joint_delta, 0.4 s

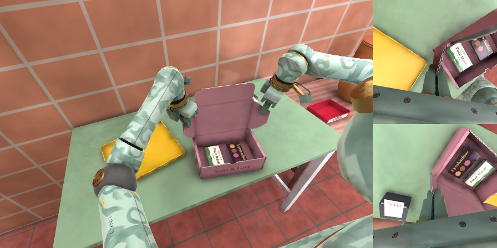R joints 107 42 -88 96 -119 98 -13, 575 -185 975, 19 14 -97, -60 80 0, 2. L joints 84 20 -52 80 112 -127 42, 611 102 969, 15 -21 -96, -79 -61 1, 2. Torso joints 248. Base. Camera 137 197 1420, 72 -14 -68, -26 -96 -7

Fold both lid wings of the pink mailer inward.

R498454502560376570915498 L541504397578472522930498 B500500500
